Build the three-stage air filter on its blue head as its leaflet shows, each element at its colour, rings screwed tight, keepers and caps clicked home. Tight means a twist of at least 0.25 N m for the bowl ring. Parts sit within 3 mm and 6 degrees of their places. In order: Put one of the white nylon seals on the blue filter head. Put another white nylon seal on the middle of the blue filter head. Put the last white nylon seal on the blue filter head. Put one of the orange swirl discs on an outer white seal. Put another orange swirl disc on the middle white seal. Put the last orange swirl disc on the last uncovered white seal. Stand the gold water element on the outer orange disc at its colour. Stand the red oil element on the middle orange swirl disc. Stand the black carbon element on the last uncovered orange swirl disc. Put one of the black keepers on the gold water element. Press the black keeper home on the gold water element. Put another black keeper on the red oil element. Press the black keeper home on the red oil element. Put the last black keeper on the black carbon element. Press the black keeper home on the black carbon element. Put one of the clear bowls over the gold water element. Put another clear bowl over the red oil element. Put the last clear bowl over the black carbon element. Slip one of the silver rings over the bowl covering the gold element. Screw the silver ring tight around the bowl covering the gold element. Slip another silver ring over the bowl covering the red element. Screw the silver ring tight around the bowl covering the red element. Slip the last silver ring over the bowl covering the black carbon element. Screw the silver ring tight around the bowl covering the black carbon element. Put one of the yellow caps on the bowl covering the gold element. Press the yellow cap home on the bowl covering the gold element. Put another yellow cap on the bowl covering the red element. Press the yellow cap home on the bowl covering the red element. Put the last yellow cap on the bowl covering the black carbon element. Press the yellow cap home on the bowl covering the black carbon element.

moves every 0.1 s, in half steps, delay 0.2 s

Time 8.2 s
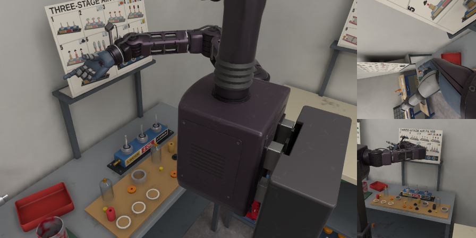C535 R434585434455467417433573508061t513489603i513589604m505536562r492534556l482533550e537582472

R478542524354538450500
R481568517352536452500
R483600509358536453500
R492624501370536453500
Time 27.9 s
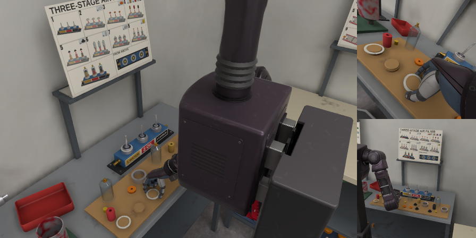C535 R487707424487595472408499539030t513510605i513568605m505536559r492535552l482534547e576650409

R498482502
R496468511
R489456532
R482452560
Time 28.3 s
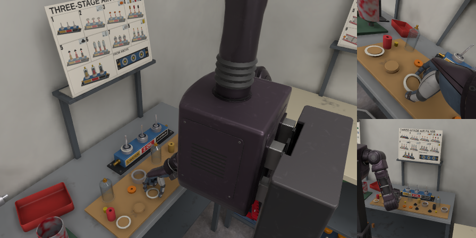C535 R487705424487595472408499539030t513510605i513568605m505536559r492535552l482534547e576650409

R476450585
R475450593
R474450598500498500500
R476450595
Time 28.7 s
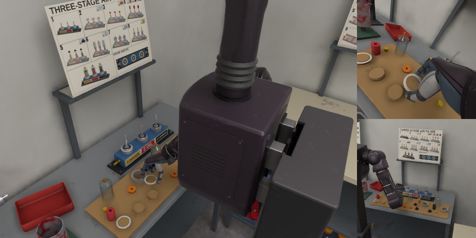C535 R484695435487595472408498539030t513510605i513568605m505536559r492535552l482534547e574648418

R474448596
R475450593e459476560
R474448596
R474450596
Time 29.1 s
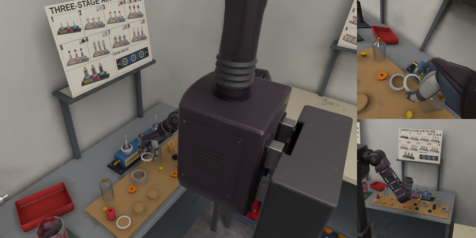C535 R479685455487595472408499538030t513510605i513568605m505536559r492535552l482534547e568643434

R474450596
R475450593
R478454589
R480464576502498500500
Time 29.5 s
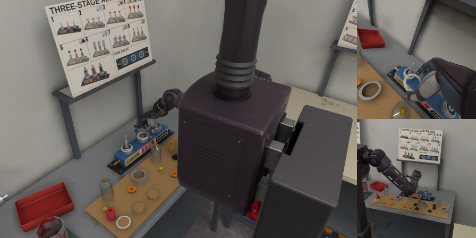C535 R474675476487595471408499538030t513510605i513568605m505536559r492535552l482534547e558637445

R485490557
R492522534
R494546515
R498558502
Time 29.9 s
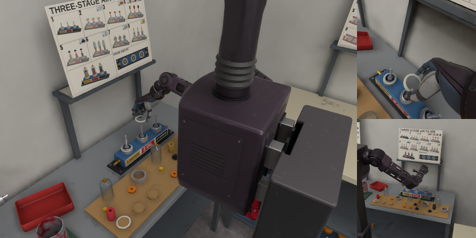C535 R470668491487595471407499537030t513510605i513568605m505536559r492535552l482534547e548630453

R500562498
R501564496
R500558498
R500550498
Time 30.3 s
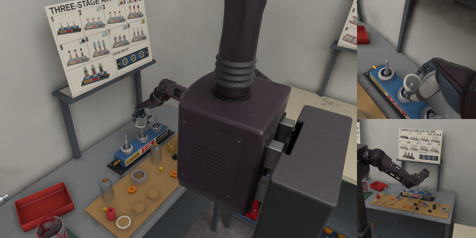C535 R470680494487595471407499537030t513510605i513567605m505536559r492535552l482534547e543631452

R500534498
hold
R502502498
hold
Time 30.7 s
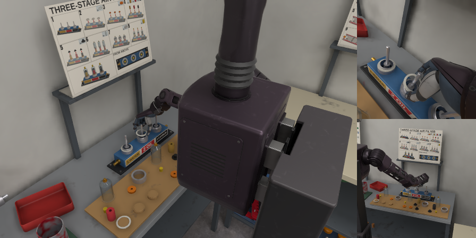C535 R469690494487595471407499537030t513510605i513567605m505536559r492535552l482534547e538632450

hold
hold
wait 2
R501496496
hold
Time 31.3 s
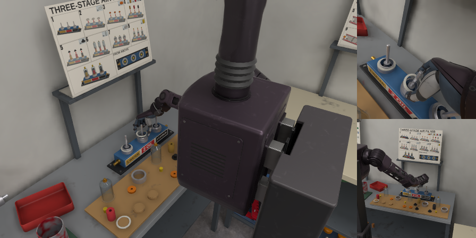C535 R470690494487595472407498537030t513510605i513567605m505536559r492535552l482534547e538632450

hold
hold
R500502498
R502506498
R501508496
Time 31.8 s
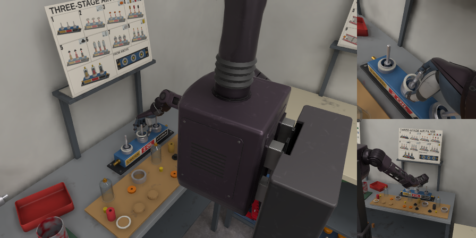C535 R470690494487595472407499537030t513510605i513567605m505536559r492535552l482534547e538633450

R501510496
R499510496
R500508498
R500506498
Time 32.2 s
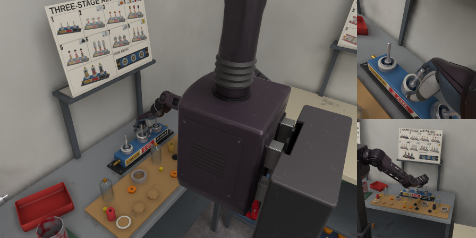C535 R470692494487595472407499537030t513510605i513567605m505536559r492535552l482534547e538633450

R500504498
hold
hold
hold
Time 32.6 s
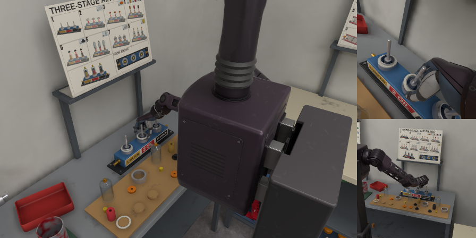C535 R470694494487595472407499537030t513510605i513567605m505536559r492535552l482534547e536633450

R502500498
R502502498
R499504496
Rt500503500i500497500
R500500498t500501500i500499500
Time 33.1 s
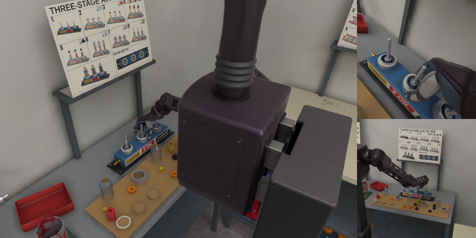C535 R470694494487595472407499537030t513510605i513567605m505536559r492535552l482534547e536633449

Rt500499500i500501500
Rt500497500i500503500
Rt500495500i500505500
Rt500493500i500508500m500500502r500500501l500500501
Rt500495500i500506500m500500503r500500502
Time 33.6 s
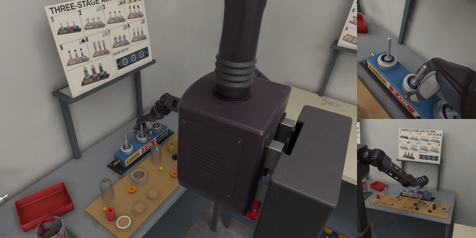C535 R470695494487595472407498537032t513508605i513569605m505536559r492535552l482534547e536633449

hold
Rr500500502l500500501
Rm500500501
Rt500501500
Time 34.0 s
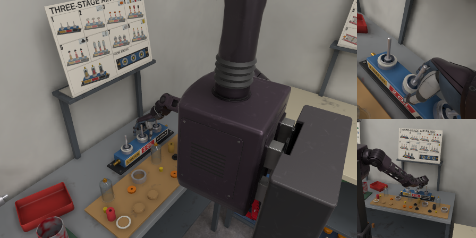C535 R470695494487595472407498537042t513502605i513576605m505536562r492535554l482534548e536633449

Rr500499501
Rl500499501
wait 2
R500478498
R500454498
R501428496
R501416494
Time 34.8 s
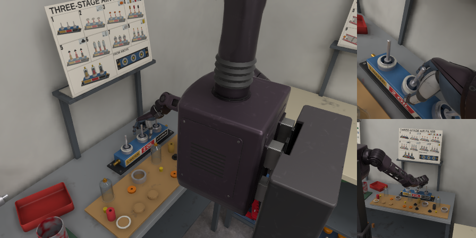C535 R470693494487595472407499537041t513503605i513576605m505536562r492534556l482533550e536633450

R500414490
R499420482498502500500
R499444456498508500500
R498468427498512500500
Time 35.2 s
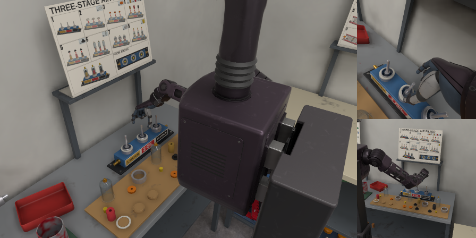C535 R470676493487595472407498537041t513503605i513576605m505536562r492534556l482533550e544632452

R498494401500516500500
R496512391500516500500
R493526388498518500500
R494532390498518500500
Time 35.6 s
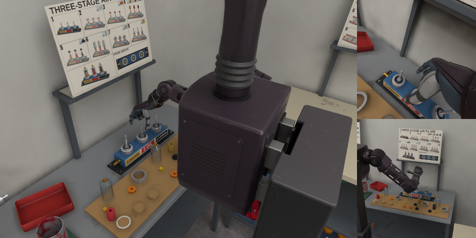C535 R469671478485595474411499546041t513503605i513576605m505536562r492534556l482533550e554635448

R494536392498518500500
R496536391500518500500e508548414
R496536389500518500500e504548404
R496536391500516500500e501542400
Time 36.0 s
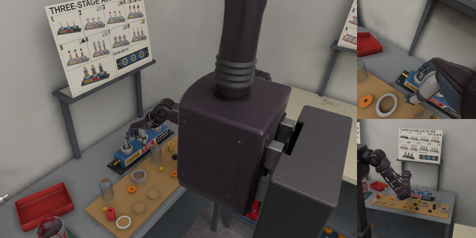C535 R468677456481595475418499557041t513503605i513576605m505536562r492534556l482533550e559644435

R494536392500516500500e499534397
R494536390500518500500e500526394
R494536390500518500500e504514414
R494538392500518500500e506506440
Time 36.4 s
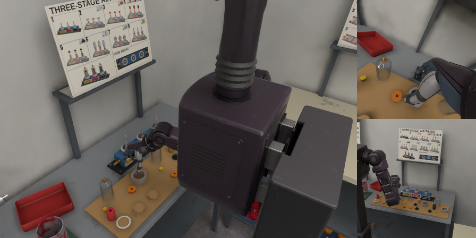C535 R467685434478595478426499567041t513503605i513576605m505536562r492534556l482533550e559653415

R496540393500518500500e505504455
R497540395500518500500e500504462
R495542397500516500500e493502469
R494542406500514500500e486502478
